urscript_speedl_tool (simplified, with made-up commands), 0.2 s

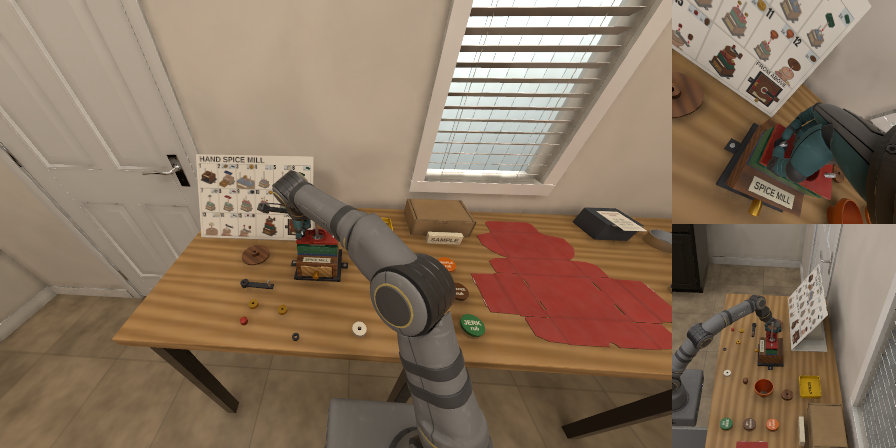R -99 444 498, -8 99 -15, 22 16 96, 6, tips 15 26 90, 15 51 91, 5 37 55. Base. Camera 571, 0 63 78, 100 0 0

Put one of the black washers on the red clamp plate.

speedl(in_tool([0.000, 0.000, 0.000, 0.00, 0.00, 0.00]), a=5)
rq_move(249)
set_thumb([-0.001, -0.005, 0.002])
set_index([0.000, 0.000, 0.000])
set_middle([0.000, 0.002, -0.005])
set_base([0.000, 0.000, 0.00])
